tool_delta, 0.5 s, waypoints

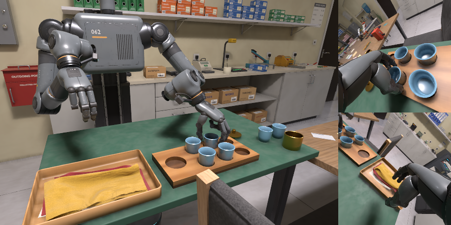R -249 202 565, 0 100 0, 56 0 -83, 61, tips 17 8 124, 27 85 125, 6 86 125, -13 40 67. L 153 325 642, 1 100 0, -93 1 36, 57, tips 16 -10 124, 27 -83 124, 6 -84 124, -13 -40 66. Base. Camera 381, 0 34 94, 100 -1 0

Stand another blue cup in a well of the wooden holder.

R500500500500500500501t500500500i500500500m500500500r500500500 L496497472500500500507t500504500i500496500m500496500r500500500
